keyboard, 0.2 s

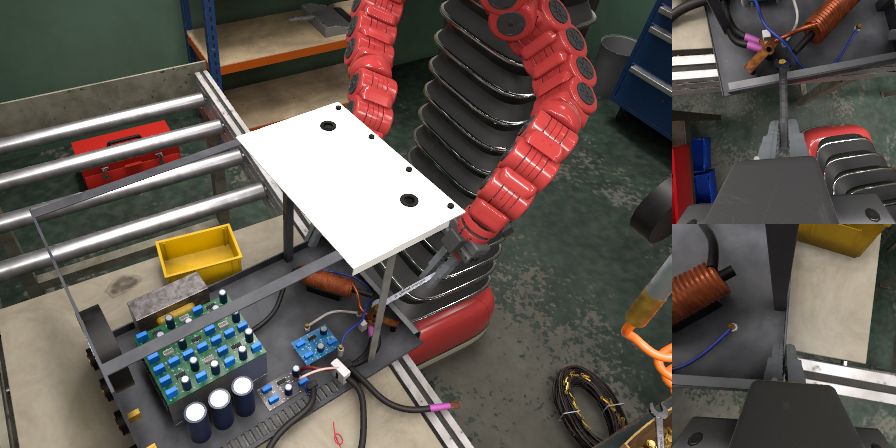R 1 876 798, -35 90 -24, -56 0 83, 3. L 229 831 668, -40 91 -7, -45 -13 88, 10. Camera 916, 4 72 69, 100 -6 0

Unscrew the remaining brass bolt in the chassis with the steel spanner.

R> x3 L> d1 s1 x10
